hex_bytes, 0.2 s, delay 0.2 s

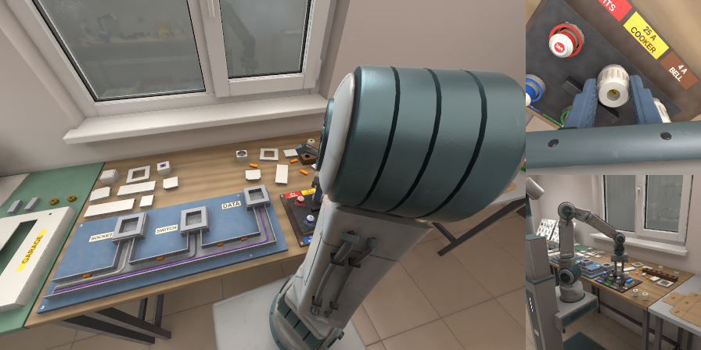R 183 484 407, 0 100 0, 46 0 89, 33. Base. Camera 550, 0 70 71, 100 0 0

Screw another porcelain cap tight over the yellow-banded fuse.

8018008008037F4C2CFFF800800800
